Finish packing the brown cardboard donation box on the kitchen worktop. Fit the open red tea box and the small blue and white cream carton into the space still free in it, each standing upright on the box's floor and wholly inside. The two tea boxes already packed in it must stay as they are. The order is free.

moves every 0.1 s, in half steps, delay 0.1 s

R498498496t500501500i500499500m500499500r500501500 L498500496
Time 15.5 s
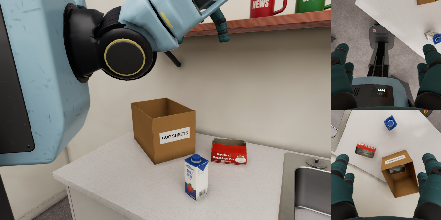C517 R527496401500600500400500491112t519434631i519566631m481566631r481434631e542461329 L437495399500600500600500509112t519566631i519434631m481434631r481566631e365455377

R496506497t500512500i500488500m500488500r500512500 L491500496
R496518497502498499500 L483500493
R494542497503496501500t500511500i500489500m500489500r500511500 L462498489
R492570498503494501500t500511499i500490499m500490499r500510499 L441498484
R487596498504492500500t500511500i500490500m500490500r500511500 L417498477
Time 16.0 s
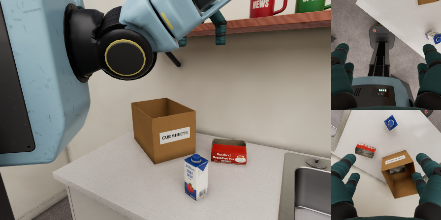C517 R527499401500600500400500490092t519446631i519554632m481554632r481446632e542462328 L435495399500600500600500509112t519566631i519434631m481434631r481566631e363455377

R486618499504490500500t500511500i500489500m500489500r500511500 L399500473
R484628500507488501500t500512500i500489500m500489500r500511500 L384500472
R482634501507488501500t500512500i500489500m500489500r500511500 L379500470e394514465
R477630508507488501500t500512500i500489500m500489500r500511500 L383500470
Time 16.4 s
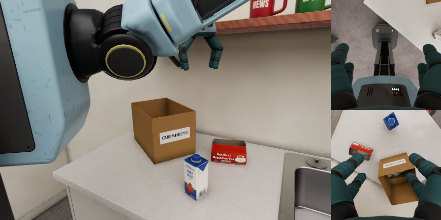C517 R526514402500600502401500486070t519458631i519544631m481544631r481456631e546468326 L423495396500600500600500509112t519566631i519434631m481434631r481566631e348456374

R468624517507488501500t500505500i500489500m500489500r500511500 L396500472
R456614533507488501500t500504500i500495500m500495500r500505500 L418498479
R445606549507488501500i500495500m500495500r500505500 L441498484
R433588564505488502500t500506499i500494499m500494499r500506499 L465500490
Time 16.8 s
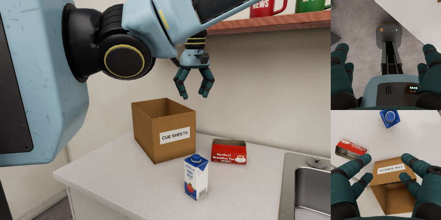C517 R521538405499600506402500478045t519470631i519531632m481531632r481469632e548473330 L403495391501600500600499509112t519566631i519434631m481434631r481566631e332459368

R424572573505488502500t500501499i500498499m500498499r500502499 L483500493
R418552584508490502500i500499500m500499500r500501500e502734615 L494500497
R415534590508492502500t500498500e464740622
R407520597508490502500e430696627
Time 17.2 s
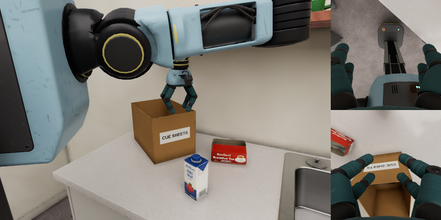C517 R509552416497600508404500470039t519473630i519528631m481528631r481472631e553497347 L398495390500600500600500509112t519566631i519434631m481434631r481566631e329461366

R399512599507488501500
R395510601507488501500
R397510600507488501500
R403512594507490501500
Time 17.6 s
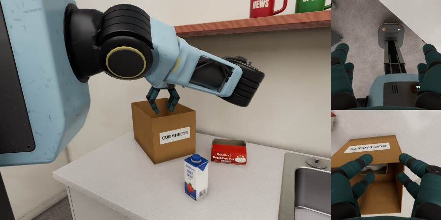C517 R494555433495599512406499465040t519472631i519528631m481528631r481472631e540524368 L398495390500600500600500509112t519566631i519434631m481434631r481566631e329461366

R415510585507490501500
R433508569507492501500
R452506549
R471502530
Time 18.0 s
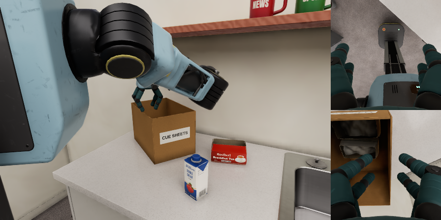C517 R479557448493599514409500459040t519472631i519528631m481528631r481472631e526528382 L398495390500600500600500509112t519566631i519434631m481434631r481566631e329460366

R484500513
hold
hold
hold
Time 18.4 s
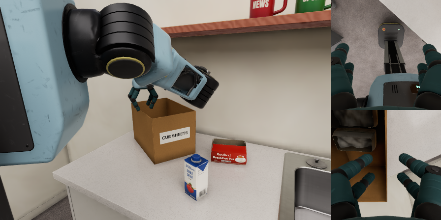C517 R476558452493599515409500458040t519472631i519528631m481528631r481472631e522529385 L398495390500600500600500509112t519566631i519434631m481434631r481566631e329460366

hold
hold
R500498496 L498498496
L497498495
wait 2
R498498496500498500500
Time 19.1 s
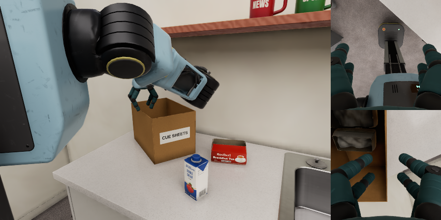C517 R476558452493599516409500458040t519472631i519528631m481528631r481472631e522529385 L398495390500600500600500509112t519566631i519434631m481434631r481566631e328460366

hold
hold
R500504496
R500512496
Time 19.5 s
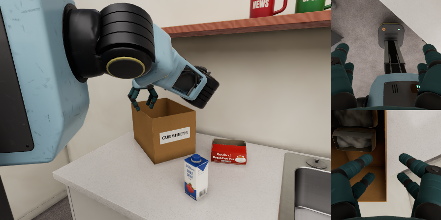C517 R476558452493599515410500457040t519472631i519528631m481528631r481472631e522529385 L398495390500600500600500509112t519566631i519434631m481434631r481566631e328460366

R500526496
R498536496
R498548496
R498556496
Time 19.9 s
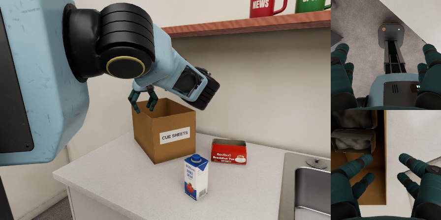C517 R476560452493599515410500457040t519472631i519528631m481528631r481472631e523530384 L398495390500600500600500509112t519566631i519434631m481434631r481566631e328460366

R500556496
R500550496
R501536497
R501524497
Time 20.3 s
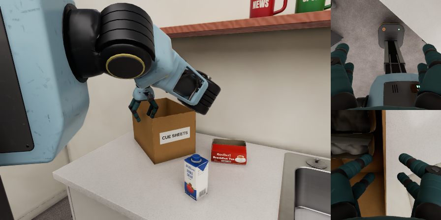C517 R475571452493599515410500457040t519472631i519528631m481528631r481472631e523533382 L398495390500600500600500509112t519566631i519434631m481434631r481566631e328460366

hold
hold
hold
hold
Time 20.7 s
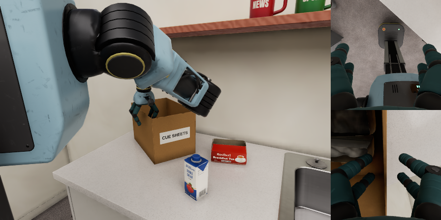C517 R476574452493599515410500457040t519472631i519528631m481528631r481472631e523534381 L398495390500600500600500509112t519566631i519434631m481434631r481566631e328460366

Rt500504501i500494500m500494500r500506500
hold
Rt500505500
Rt500506500i500494500m500494500r500506500
Rt500506500i500494500m500494500r500506500
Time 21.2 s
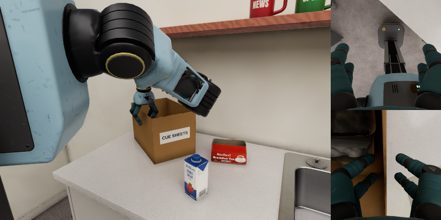C517 R476574452493599515410500457030t519476631i519523631m481523631r481478631e523534381 L398495390500600500600500509112t519566631i519434631m481434631r481566631e328460366

Rt500505500i500494500m500494500r500506500
Rt500506500i500494500m500494500r500506500
Rt500506500i500494500m500494500r500506500
Rt500505500i500494500m500494500r500506500
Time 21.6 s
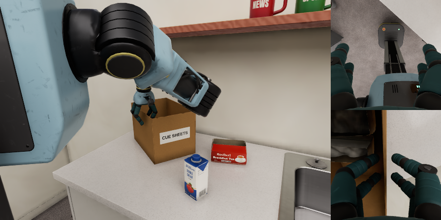C517 R476574452493599515410500457016t519484631i519516631m481516631r481484631e523534381 L398495390500600500600500509112t519566631i519434631m481434631r481566631e328460366

Rt500506500i500494500m500494500r500506500
Rt500506500i500494500m500494500r500506500
Rt500506500i500494500m500494500r500506500
Rt500506500i500494500m500494500r500506500
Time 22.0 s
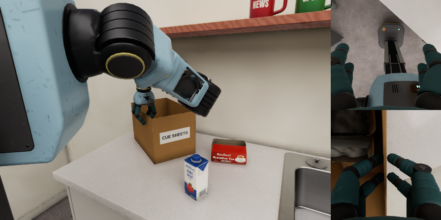C517 R476574452493599515410500457002t519491631i519509631m481509631r481491632e523534381 L398495390500600500600500509112t519566631i519434631m481434631r481566631e328460366

Rt500505498i500493497m500493497r500508497
Rt500512493i500481489m500481489r500520489
Rt500520487i500470479m500470479r500530479
Rt500521486i500468477m500468477r500532476
R498498496t500520488i500469478m500469478r500531477
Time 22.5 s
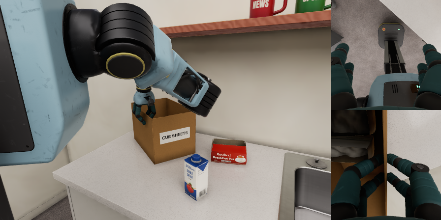C517 R476574452493599515410500457000t519494630i519506631m481506631r481494631e523534381 L398495390500600500600500509112t519566631i519434631m481434631r481566631e328460366

hold
Rr500531478
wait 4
R499496498
hold
hold
R494496494
R487496489
R478498480500498500500
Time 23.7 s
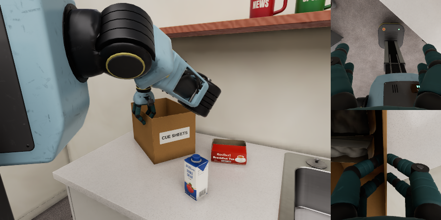C517 R475574451493599516410500457000t519494630i519506631m481506631r481494631e523534381 L398495390500600500600500509112t519566631i519434631m481434631r481566631e328460366

R467498473
R458498464500498500500
R449496457
R444496456
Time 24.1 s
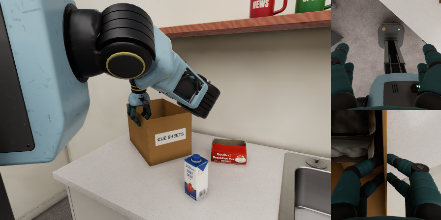C517 R470574447493598516410500457000t519494630i519506631m481506631r481494631e522535381 L398495390500600500600500509112t519566631i519434631m481434631r481566631e328460366

R443496454
R441496455
R442498452
R442498452
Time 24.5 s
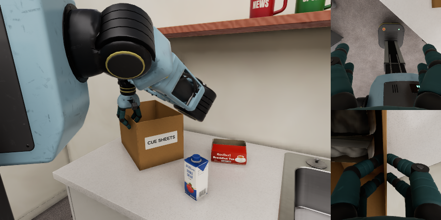C517 R462574441493598516410500456000t519494630i519506631m481506631r481494631e520537381 L398495390500600500600500509112t519566631i519434631m481434631r481566631e328460366

R442498452
R442496452
R443496454
R446498456
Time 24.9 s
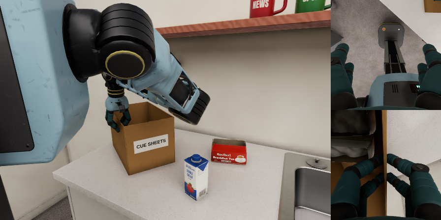C517 R451574433493598516410500456000t519494630i519506631m481506631r481494631e516539382 L398495390500600500600500509112t519566631i519434631m481434631r481566631e328460366

R452498462
R464498472e485498510
R475496479e493490513
R488496486t500519489r500531477
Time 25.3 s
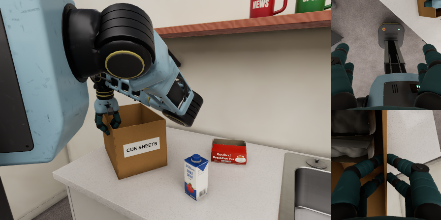C517 R443574427493598516410500456000t519494630i519506631m481506631r481494631e512541383 L398495390500600500600500509112t519566631i519434631m481434631r481566631e328460366

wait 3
R499498498t500514492i500476484m500476484r500525484
Rt500505498i500491496m500491496r500509496
Rt500499500i500501500m500501500r500499500
Rt500497500i500503500m500503500r500497500
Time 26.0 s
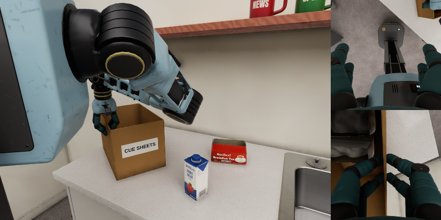C517 R442574426493599515410500456000t519493630i519507631m481507631r481493631e512540384 L398495390500600500600500509112t519566631i519434631m481434631r481566631e328460366

Rt500495500i500505500m500505500r500495500
Rt500492500i500509500m500509500r500492500
Rt500494501i500507500m500507500r500493500
Rr500496500
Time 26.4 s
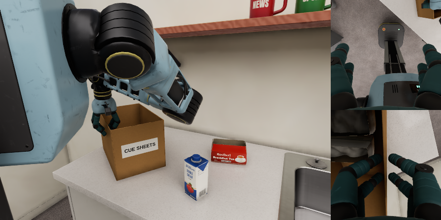C517 R442574426493599515410500456012t519486631i519513631m481514631r481486631e512540384 L398495390500600500600500509112t519566631i519434631m481434631r481566631e328461366

Rm500501500
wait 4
R501500497
hold
hold
R501486497t500489500i500511500m500512500r500488500
R502470499t500477500i500523500m500524500r500477500
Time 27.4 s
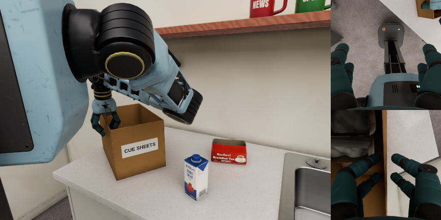C517 R442574426493599515410500456017t519484631i519516631m481516631r481484631e512540384 L398495390500600500600500509112t519566631i519434631m481434631r481566631e328461366

R508446498500498500500t500468500i500533500m500534500r500467500e509468520
R517428498500496500500t500472499i500529499m500529499r500471499e524442528
R541418496499492498500t500483499i500519499e550418525
R567422493497486499500m500509499e569416506
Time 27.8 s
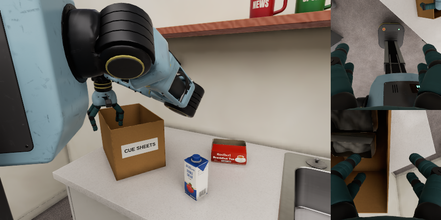C517 R444565426492598516411500455082t519450632i519548631m481549632r481452632e513536386 L398495390500600500600500509112t519566631i519434631m481434631r481566631e328461366

R598440492496480497500e586430478
R621460493495476498500
R635478492495474496500
R639492492495474496500
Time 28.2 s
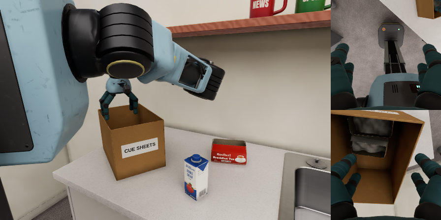C517 R460556425492599513416500445091t519446631i519554631m481554631r481446631e527524384 L398495390500600500600500509112t519566631i519434631m481434631r481566631e328461366

R642500493495474496500
R640506494495472496500
R640510494494472494500
R640512497494472494500
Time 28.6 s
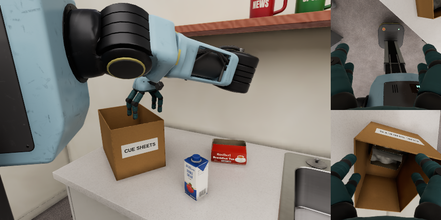C517 R480556425492599510424500435092t519446631i519554631m481554631r481446631e542516370 L398495390500600500600500509112t519566631i519434631m481434631r481566631e328461366

R637520500496474493500
R635530506497474495500
R629542511497474495500
R627550515497472495500
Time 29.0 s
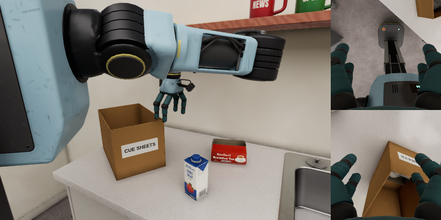C517 R506560425493600505437500422092t519446631i519554631m481554631r481446631e549508358 L398495390500600500600500509112t519566631i519434631m481434631r481566631e328461366

R624556519498472492500
R623560521498472492500
R622562522498472492500
R622562522499472494500
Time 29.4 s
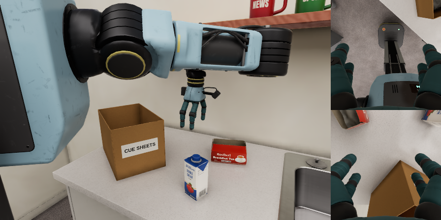C517 R528569429495600502450500413092t519446631i519554631m481554631r481446631e551506354 L398495390500600500600500509112t519566631i519434631m481434631r481566631e328461366

R622562520499472494500
R621562521501474493500
R614558520500476491500
R599552519501478493500
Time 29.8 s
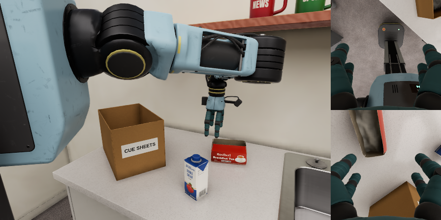C517 R549580433497600501465500407092t519446631i519554631m481554631r481446631e550510356 L398495390500600500600500509112t519566631i519434631m481434631r481566631e328461366

R576540513499482494500
R550528509500488496500
R527514503500492496500
hold
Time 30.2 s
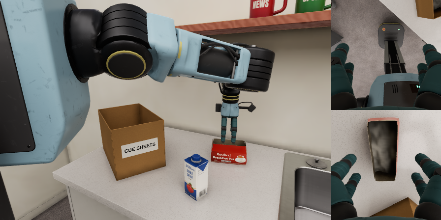C517 R562587435499600500474500404092t519446631i519554631m481554631r481446631e547515361 L398495390500600500600500509112t519566631i519434631m481434631r481566631e328461366

hold
hold
hold
hold
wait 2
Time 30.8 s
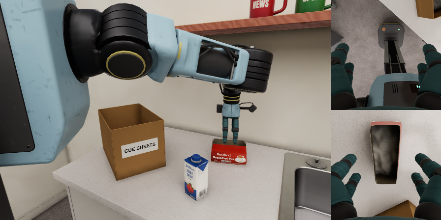C517 R562587435500600500475500403092t519446631i519554631m481554631r481446631e546516362 L398495390500600500600500509112t519566631i519434631m481434631r481566631e328461366

R495498498
hold
hold
hold
hold
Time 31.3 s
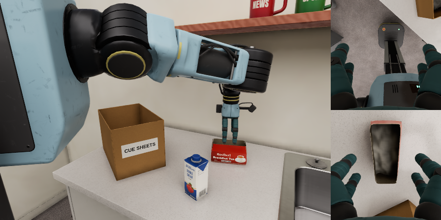C517 R562587436500600500475500403092t519446631i519554631m481554631r481446631e546516362 L398495390500600500600500509112t519566631i519434631m481434631r481566631e328461366

R498504496
R498512496
R498524496
R499536498
R499542498500498500500
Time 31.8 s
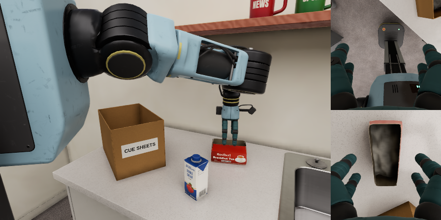C517 R562590436500600500475500403092t519446631i519554631m481554631r481446631e546517362 L398495390500600500600500509112t519566631i519434631m481434631r481566631e328461366

R499544498
R498536496
R498524496
R498512496
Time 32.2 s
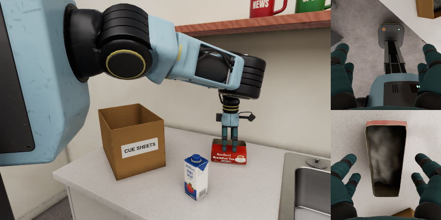C517 R562596436500600500476500403092t519446631i519554631m481554631r481446631e544520364 L398495390500600500600500509112t519566631i519434631m481434631r481566631e328461366

hold
hold
hold
Rt500505500i500494500m500495500r500506500
hold
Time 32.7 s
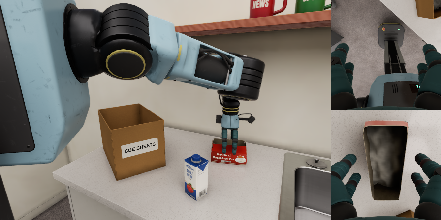C517 R562598436500600500476500403091t519446631i519554631m481554631r481446631e544520364 L398495390500600500600500509112t519566631i519434631m481434631r481566631e328461366

Rt500505500m500495500
Rt500505500i500494500m500495500r500506500
Rt500505500i500494500m500495500r500506500
Rt500505500i500494500m500495500r500506500
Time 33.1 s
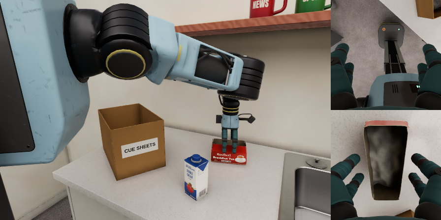C517 R562598436500600500476500403078t519453631i519547631m481548631r481453631e544520364 L398495390500600500600500509112t519566631i519434631m481434631r481566631e328461366

Rt500505500i500495500m500495500r500506500
Rt500505500i500495500m500495500r500506500
Rt500505500i500495500m500495500r500506500
Rt500505500i500495500m500495500r500505500
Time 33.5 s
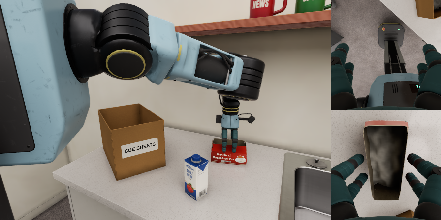C517 R562598436500600500476500403066t519459631i519541631m481542631r481460631e544520364 L398495390500600500600500509112t519566631i519434631m481434631r481566631e328461366

Rt500505500i500495500m500495500r500505500
Rt500505500i500499500m500495500r500505500
Rt500505500m500495500r500501500
Rt500502500i500496500m500497500r500503500
Rt500506499i500488499m500490499r500510499
Rt500510499i500482498m500483498r500517498
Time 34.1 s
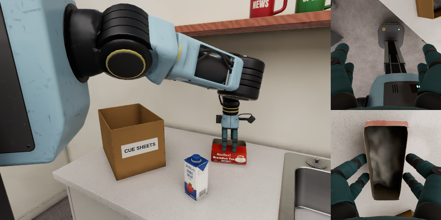C517 R562598436500600500476500403057t519465631i519538631m481538631r481464631e544520364 L398495390500600500600500509112t519566631i519434631m481434631r481566631e328461366

Rt500511498i500481497m500482497r500518497
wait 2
R496486497
R493472495
R484450488502498499500
R471430480503494501500
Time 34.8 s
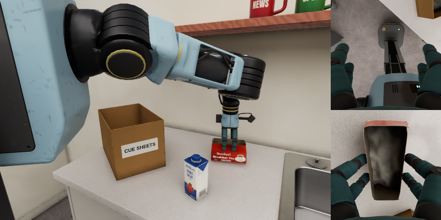C517 R562597436500600500476500403055t519466631i519537631m481536631r481465631e544520364 L398495390500600500600500509112t519566631i519434631m481434631r481566631e328461366

R452412467504490500500
R433404457504486500500
R419402448506484499500
R412404443504482500500
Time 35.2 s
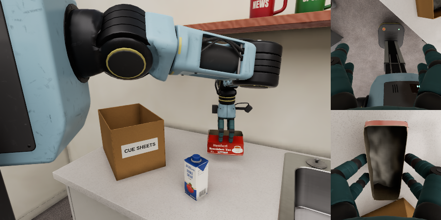C517 R557586433501600502479502402055t519466631i519537631m481536631r481465631e550511356 L398495390500600500600500509112t519566631i519434631m481434631r481566631e328461366

R409404442505482502500
R408406443505482502500
R410404451505482502500
R408404461505482502500
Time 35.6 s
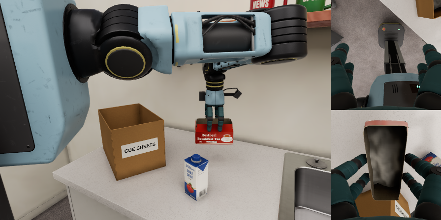C517 R542569423501600507490507401055t519466631i519537631m481536631r481465631e553497345 L398495390500600500600500509112t519566631i519434631m481434631r481566631e328461366

R410402481505482502500
R410402499505482502500
R410404519505482502500
R406412533507482501500
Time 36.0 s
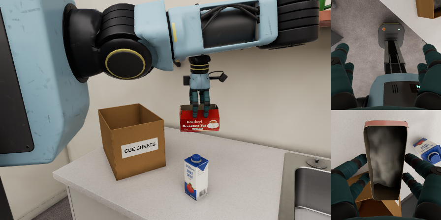C517 R529555419501600510499510400055t519466631i519537631m481536631r481465631e553493342 L398495390500600500600500509112t519566631i519434631m481434631r481566631e328461366

R401428545508480502500
R396448552508482502500
R388468559506482503500e451580618
R381486563506482503500
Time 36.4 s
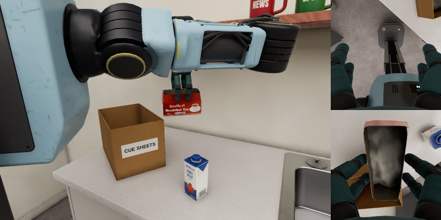C517 R511540426499599514511514402055t519466631i519537631m481536631r481465631e551505355 L398495390500600500600500509112t519566631i519434631m481434631r481566631e328461366

R378496564507482501500
R379500566508482502500e426534602
R379500566510482501500e424516594
R379502566508482502500e422506586
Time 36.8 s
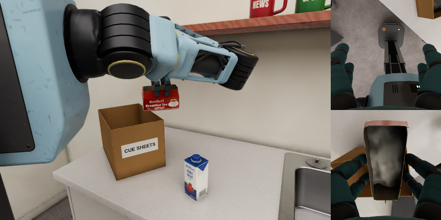C517 R492539438496598517521517404055t519466631i519537631m481536631r481465631e540514374 L398495390500600500600500509112t519566631i519434631m481434631r481566631e328461366

R379502566508482502500
R380502568508482502500
R380502568511482503500
R382502567511482503500
